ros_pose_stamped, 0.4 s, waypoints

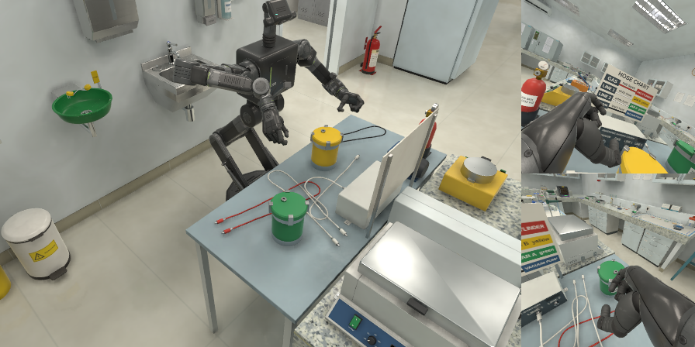R 466 -399 300, 43 30 -85, 57 -82 0, 14, tips 17 26 106, 17 68 108, 6 43 74, -10 40 66, -21 39 59. L 464 53 239, 40 -87 -27, -88 -29 -38, 32, tips 17 -13 112, 16 -77 109, 6 -43 75, -10 -40 67, -21 -39 60. Base. Camera 1192 -1326 1126, -52 56 -64, 73 68 0
right_pose: {position: {x: 0.4665, y: -0.3992, z: 0.3005}, orientation: {x: -0.917, y: -0.290, z: -0.261, w: 0.081}}
right_gripper: {position: 0.0144}
right_thumb: {thumb_x: 0.0169, thumb_y: 0.0261, thumb_z: 0.1063}
right_index: {index_x: 0.0174, index_y: 0.0678, index_z: 0.1080}
right_middle: {middle_x: 0.0062, middle_y: 0.0433, middle_z: 0.0740}
right_ring: {ring_x: -0.0100, ring_y: 0.0402, ring_z: 0.0656}
right_little: {little_x: -0.0210, little_y: 0.0388, little_z: 0.0593}
left_pose: {position: {x: 0.4645, y: 0.0525, z: 0.2388}, orientation: {x: 0.572, y: -0.555, z: 0.564, w: 0.217}}
left_gripper: {position: 0.0317}
left_thumb: {thumb_x: 0.0165, thumb_y: -0.0134, thumb_z: 0.1118}
left_index: {index_x: 0.0162, index_y: -0.0771, index_z: 0.1091}
left_middle: {middle_x: 0.0063, middle_y: -0.0432, middle_z: 0.0748}
left_ring: {ring_x: -0.0102, ring_y: -0.0400, ring_z: 0.0665}
left_little: {little_x: -0.0211, little_y: -0.0391, little_z: 0.0598}
base: {forward: 0.0000, left: 0.0000, turn_left: 0.000}

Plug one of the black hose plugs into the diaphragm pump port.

right_pose: {position: {x: 0.4666, y: -0.3993, z: 0.3005}, orientation: {x: -0.917, y: -0.290, z: -0.261, w: 0.082}}
right_gripper: {position: 0.0148}
right_thumb: {thumb_x: 0.0170, thumb_y: 0.0261, thumb_z: 0.1063}
right_index: {index_x: 0.0173, index_y: 0.0677, index_z: 0.1080}
right_middle: {middle_x: 0.0062, middle_y: 0.0436, middle_z: 0.0738}
right_ring: {ring_x: -0.0101, ring_y: 0.0403, ring_z: 0.0657}
right_little: {little_x: -0.0207, little_y: 0.0386, little_z: 0.0592}
left_pose: {position: {x: 0.4504, y: 0.0734, z: 0.1808}, orientation: {x: 0.570, y: -0.661, z: 0.440, w: 0.211}}
left_gripper: {position: 0.0129}
left_thumb: {thumb_x: 0.0172, thumb_y: -0.0267, thumb_z: 0.1062}
left_index: {index_x: 0.0166, index_y: -0.0691, index_z: 0.1074}
left_middle: {middle_x: 0.0064, middle_y: -0.0432, middle_z: 0.0747}
left_ring: {ring_x: -0.0095, ring_y: -0.0398, ring_z: 0.0670}
left_little: {little_x: -0.0215, little_y: -0.0391, little_z: 0.0597}
base: {forward: 0.0000, left: 0.0001, turn_left: 0.000}
